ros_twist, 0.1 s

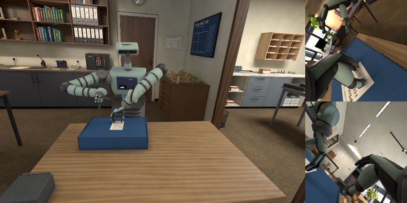R 520 -125 185, 82 11 -56, 55 13 83, 70, tips 13 -2 104, 18 81 105, 3 80 105. L 560 14 96, 11 0 -99, -9 100 -1, 36, tips 13 -15 104, 18 -64 105, 4 -64 105. Base. Camera 1423 233 566, -94 0 -35, -1 100 5

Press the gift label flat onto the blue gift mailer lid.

right_twist: {linear: {x: 0.000, y: 0.000, z: 0.000}, angular: {x: 0.00, y: 0.00, z: 0.00}}
right_gripper: {position: 0.071}
right_thumb: {thumb_x: 0.000, thumb_y: 0.000, thumb_z: 0.000}
right_index: {index_x: 0.000, index_y: 0.000, index_z: 0.000}
right_middle: {middle_x: 0.000, middle_y: 0.000, middle_z: 0.000}
left_twist: {linear: {x: 0.000, y: 0.000, z: 0.000}, angular: {x: 0.00, y: 0.00, z: 0.00}}
left_gripper: {position: 0.036}
left_thumb: {thumb_x: -0.013, thumb_y: 0.006, thumb_z: 0.009}
left_index: {index_x: 0.000, index_y: 0.000, index_z: 0.000}
left_middle: {middle_x: 0.000, middle_y: 0.000, middle_z: 0.000}
cmd_vel: {linear: {x: 0.000, y: 0.000}, angular: {z: 0.00}}
